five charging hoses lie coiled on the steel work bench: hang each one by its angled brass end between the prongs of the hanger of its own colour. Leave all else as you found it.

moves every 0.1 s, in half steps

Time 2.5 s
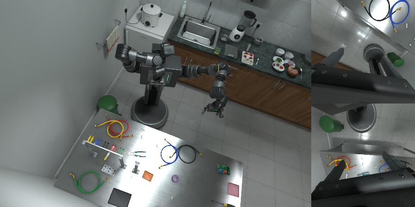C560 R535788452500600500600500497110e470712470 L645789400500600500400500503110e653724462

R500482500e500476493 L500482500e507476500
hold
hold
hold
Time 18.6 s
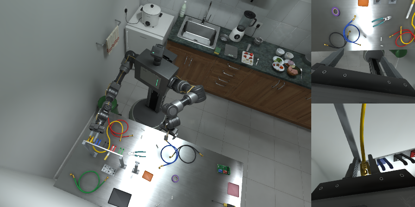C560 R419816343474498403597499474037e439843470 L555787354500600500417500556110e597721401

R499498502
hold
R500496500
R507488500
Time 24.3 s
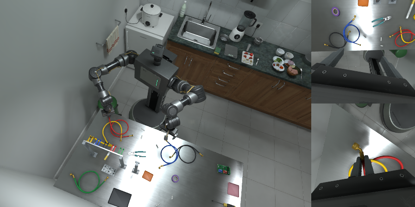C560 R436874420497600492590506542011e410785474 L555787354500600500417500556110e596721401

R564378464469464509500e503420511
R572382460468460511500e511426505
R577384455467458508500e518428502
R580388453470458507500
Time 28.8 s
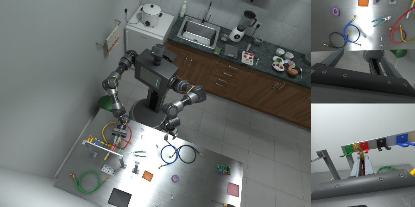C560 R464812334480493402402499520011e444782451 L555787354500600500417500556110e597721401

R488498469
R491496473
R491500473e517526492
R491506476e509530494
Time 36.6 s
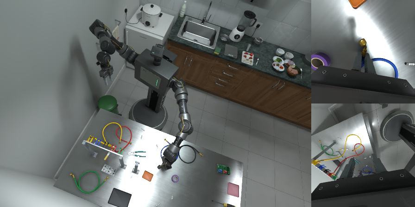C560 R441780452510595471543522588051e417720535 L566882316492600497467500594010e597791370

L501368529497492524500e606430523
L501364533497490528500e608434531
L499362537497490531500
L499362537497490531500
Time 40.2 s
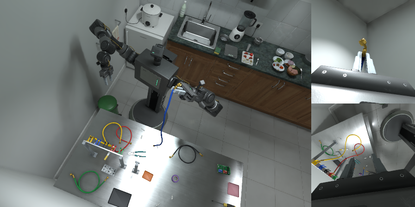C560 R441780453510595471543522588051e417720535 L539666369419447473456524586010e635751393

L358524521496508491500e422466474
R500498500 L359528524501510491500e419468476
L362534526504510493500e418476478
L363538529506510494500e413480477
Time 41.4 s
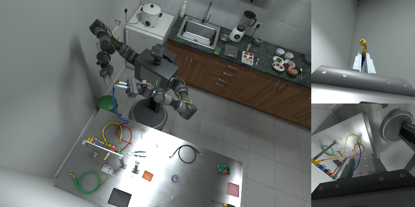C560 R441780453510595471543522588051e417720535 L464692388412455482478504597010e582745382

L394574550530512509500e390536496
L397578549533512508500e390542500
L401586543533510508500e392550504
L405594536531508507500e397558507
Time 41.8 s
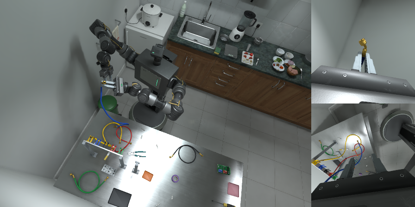C560 R441780453510595471543522588051e417720535 L444706397413455479486483597010e562752382

L413606527528502503500e405564510
L422614516526498500500e416564512
L436626501522494495500e434564509
L452632487518490490500e452560506
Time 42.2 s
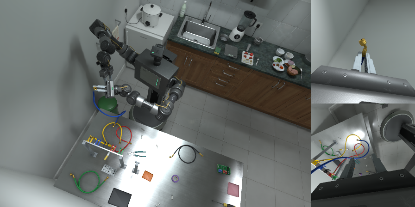C560 R441780453510595471543522588051e417720535 L428728401413459472486466593010e545764384

L471638471511484486500e472556499
L487636457507480481500e487550494
L501634444502476478500e500546488
L514630438499476476500e510540487
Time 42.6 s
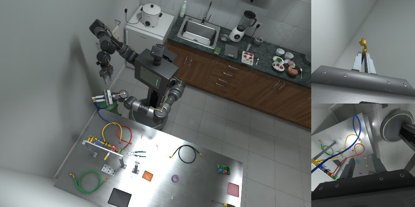C560 R441780453510595471543522588051e417720535 L424754393414471459470463588010e542775383

L525628433495474474500e518532485
L532622428493472472500e521528485
L533618427492472471500e519526484
L536618426492472471500e516528489
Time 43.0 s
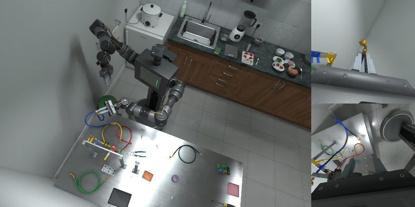C560 R441780453510595471543522588051e417720535 L430778380418484445450474582010e545780380

L535618423492472471500e512528491
L534616422492472471500e508528495
L530610420493474472500
L527602421494476475500
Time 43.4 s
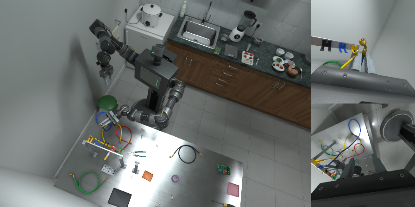C560 R441780453510595471543522588051e417720535 L436800365427495432432490573010e547786379

L520578430495482481500
L510550445497488489500
L503522469499494494500
hold
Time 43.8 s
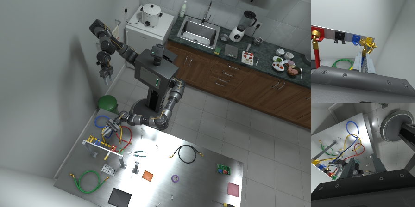C560 R441780452510595471543522588051e417720535 L438812354433500425425498567010e547792379

hold
L502498501
hold
hold
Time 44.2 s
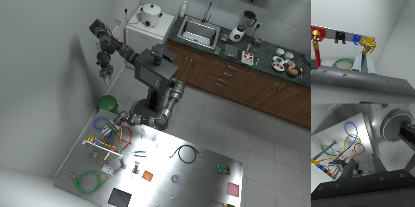C560 R441780453510595471543522588051e417720535 L438812354434500425425498566010e548792379

hold
hold
hold
L493500484
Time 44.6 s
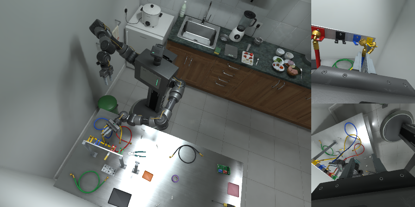C560 R441780453510595471543522588051e417720535 L438812354434500425425498566010e548792379

L486500466e495504504
L482502454e491502504
L483500452e492504505
L486500458
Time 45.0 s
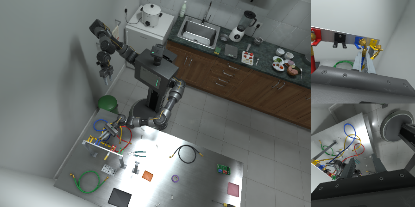C560 R441780452510595471543522588051e417720535 L435812345434500425425498566010e546792379

L489500465
L490500470
L490500470
L491502473
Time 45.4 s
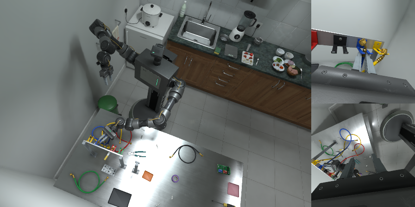C560 R441780453510595471543522588051e417720535 L433812339434500425425498566010e545794380

L493508477
L497512486
L499516497
L500512500
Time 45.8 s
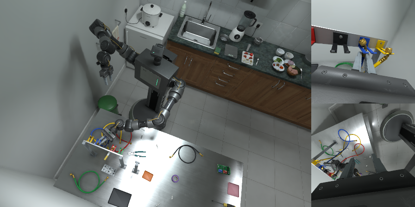C560 R441780453510595471543522588051e417720535 L432815337434500425425498566010e544796381

hold
hold
hold
L500498500500500500540
hold
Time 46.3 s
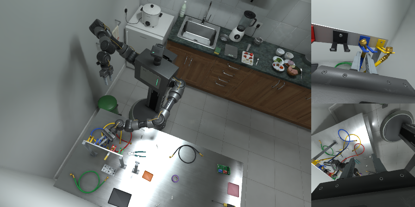C560 R441780453510595471543522588051e417720535 L432815337434500425425498566023e543797381

hold
hold
hold
hold
L506496509
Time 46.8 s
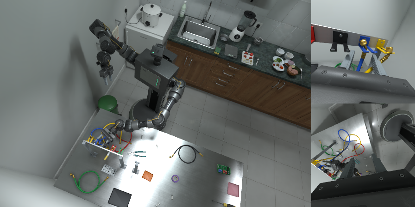C560 R441780453510595471543522588051e417720535 L432815337434500425425498566050e543796381

L519486523
L539484543e535476481
L562490564501502498500e552468476
L586508567502504492500e572466471
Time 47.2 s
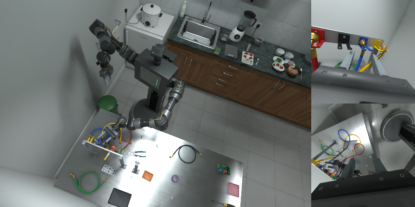C560 R441780453510595471543522588051e417720535 L438813344433500426426498567050e549793378

L606522549503508483500e598476462
L619536524505512477500e622490465
L625544506508516472500e640494471
L624548496509516470500e639494480
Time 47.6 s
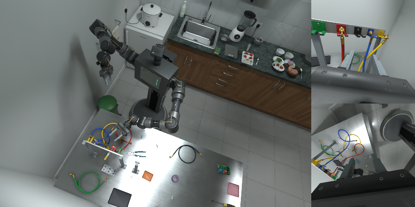C560 R441780453510595471543522588051e417720535 L459819351429512431431506572050e571790371

L623550491508516467500e637490490
L622552488508516467503e630486498
L623552484509516466500e625478506
L623554484509516466500e620476515
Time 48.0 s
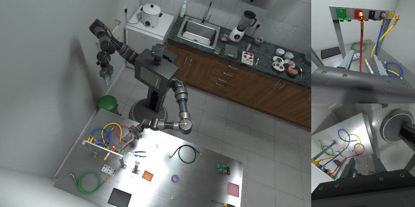C560 R441780453510595471543522588051e417720535 L483828349426530439441515579053e596787370

L624552482510516464500e612478520
L625556483510516461500e603480523
L624554482508514460500e591476528
L620556484508512460500
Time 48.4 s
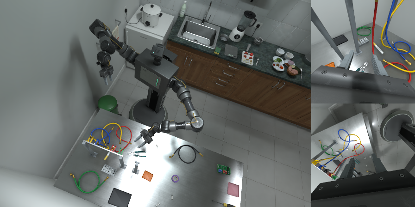C560 R442780452510595471543522588051e417720535 L506838345430550449454524586053e616783375

L620556484511506460500
L622554488514498462500
L628552490521490466500
L628546494526480473500e548488525
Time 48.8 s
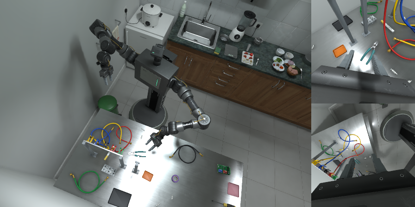C560 R441780453510595471543522588051e417720535 L529848343445570455461526588053e628781380

L627540496528474477500
L628540498529468480500
L627538500529466483500
L623536503530464486500
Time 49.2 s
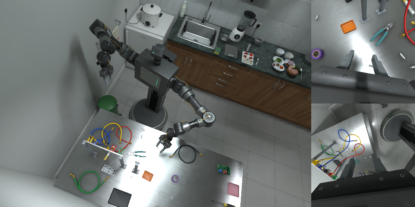C560 R441780453510595471543522588051e417720535 L553856343462584460448516584053e637781385

L623536503532462487500
L620538503532462487500
L618544502532462487500e528508519
L611554502529464487500e518508513
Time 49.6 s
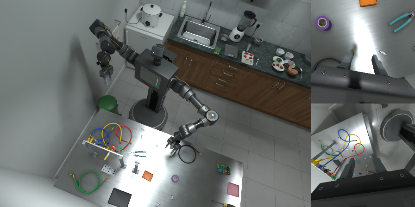C560 R442780453510595471543522588051e417720535 L577863343478593472430505571053e645783389

L600564498526468488500e510518506
L578568496521474492500e504526500
L546564493513484494500
L519546495
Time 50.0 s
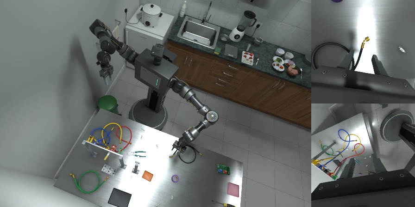C560 R442779452510595471543522588051e417720535 L592876343487598483418500558053e646787390

L505524496501498498500
hold
hold
hold
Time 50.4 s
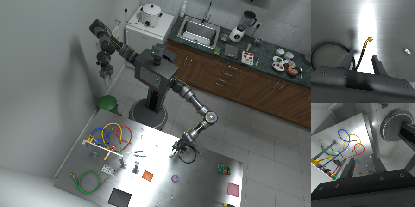C560 R441780453510595471543522588051e417720535 L593879342488598483418500557053e645788389

hold
hold
L493512496500498500488
L489526491500496500475
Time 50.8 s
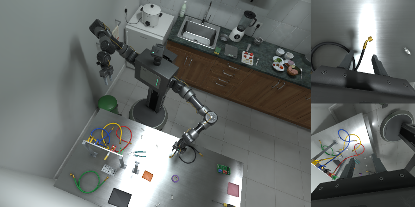C560 R442780453510595471543522588051e417720535 L592879342488598483418500557048e645788389

L487540487501494498500
L488546488500494500493
L491544492500496500500
L497536498
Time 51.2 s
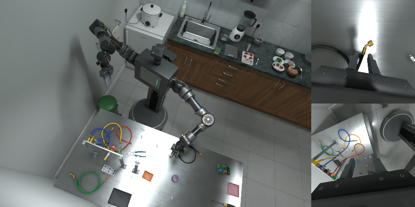C560 R441780452510595471543522588051e417720535 L590888340489598483416500554027e640790386

L498520499
hold
hold
L500500500500498500473
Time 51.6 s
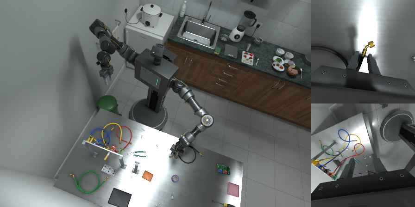C560 R442780453510595471543522588051e417720535 L590890340489598483416500554027e639792385

hold
L500500500500500500500
hold
hold
hold
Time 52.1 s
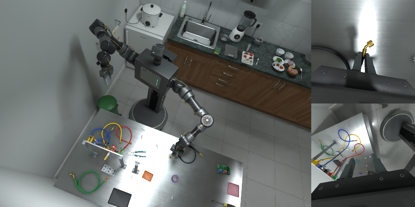C560 R442780453510595471543522588051e417720535 L590890339489598483416500553010e639792385

L504478498497502501500
L507452493493508500500
L515420483480518502500
L522402476470528503500
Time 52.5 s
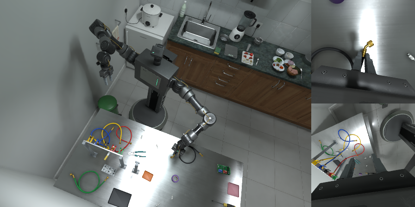C560 R441780452510595471543522588051e417720535 L592880337487596476420504560010e643790388

L532392468460536504500
L535390463457540504500
L536392461453542504500
L536396461452544506500
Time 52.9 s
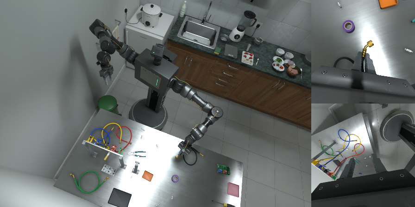C560 R442780453510595471543522588051e417720535 L598859330474585455438521575010e658790402

L536398461450546505500e560534579
L536400461450546505500e548540571
L535400463450546505500e536542560
L533400466450544505500
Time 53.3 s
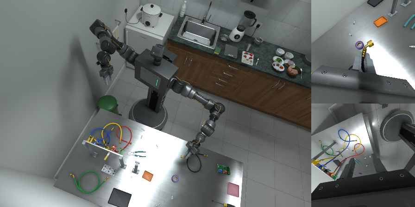C560 R442779453510595471543522588051e417721535 L605840323456567441461545580010e668797415

L533398469451544507500
L533394473451544507500
L531388479452544510500
L530384486452544513500
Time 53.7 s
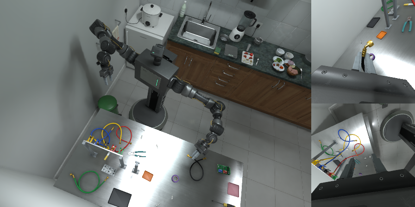C560 R442780453510595471543522588051e417720535 L611819318434544439480568571010e671800421

L526376495456542515500
L521370504458542519500e491488480
L515362518465540523500e489482472
L511356532473536528500e486480473
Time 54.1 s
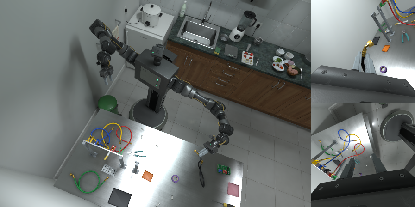C560 R442780452510595471543522588051e417720535 L615794320415519451487582555010e670798419

L501356552487530532500
L493356566500524535500
L485360575508520537500
L478360578509516539500
